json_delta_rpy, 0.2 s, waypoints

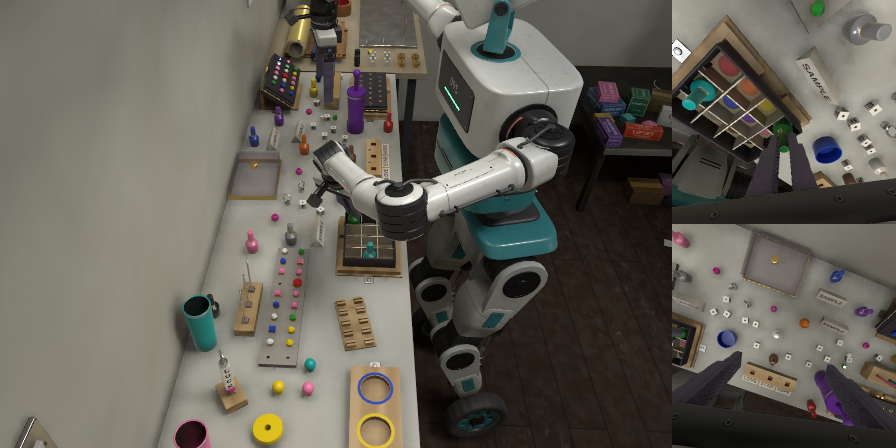R 379 -340 262, 0 0 -100, 0 -100 0, 128. L 354 -28 73, -28 -32 -91, 74 -67 0, 14. Base. Camera 578 1018 1029, -12 -72 -69, -99 17 0

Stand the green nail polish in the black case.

{"right": {"position": {"x": -0.1, "y": -0.1, "z": 0.2}}, "left": {"position": {"x": 0.0, "y": 0.0, "z": -10.0}, "rotation": {"roll": 0.0, "pitch": -0.1, "yaw": 0.0}, "grip": 0.20}}
